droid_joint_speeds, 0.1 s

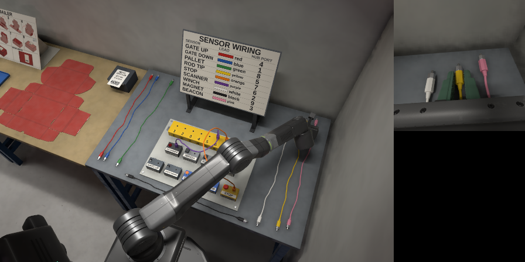R joints 36 86 14 45 39 121, 838 -489 836, 82 -3 -58, -4 -100 0, 16. Torso joints 463. Base. Camera -119 -367 2116, 49 24 -84, 34 -94 -6

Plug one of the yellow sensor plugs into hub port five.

[0.00, 0.00, 0.00, 0.00, 0.00, 0.00, 1.00, 0.000, 0.000, 0.000, 0.00]
